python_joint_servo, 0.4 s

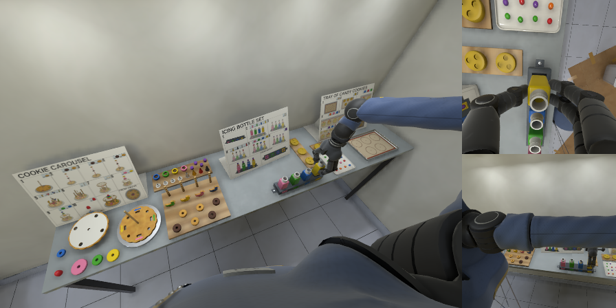R joints 92 80 -121 106 -61 -7 -72, 558 -626 101, 0 1 -100, -99 -11 0, 32, tips 0 -28 176, 15 26 177, -15 26 178. Torso joints 873. Base. Head -15 50. Camera 137 -22 884, 61 -16 -77, -26 -97 0
arm.servo_j([1.613, 1.388, -2.114, 1.844, -1.070, -0.122, -1.259])
arm.gripper.move(0.032)
arm.move_thumb(0.000, -0.028, 0.176)
arm.move_index(0.015, 0.026, 0.177)
arm.move_middle(-0.015, 0.026, 0.178)
torso.move(0.873)
base.move(0.000, 0.000, 0.000)
head.move(-0.260, 0.874)

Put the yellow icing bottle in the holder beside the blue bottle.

arm.servo_j([1.559, 1.364, -2.121, 1.811, -1.010, -0.127, -1.262])
arm.gripper.move(0.017)
arm.move_thumb(0.000, -0.006, 0.167)
arm.move_index(0.015, 0.009, 0.172)
arm.move_middle(-0.015, 0.009, 0.172)
head.move(-0.257, 0.874)
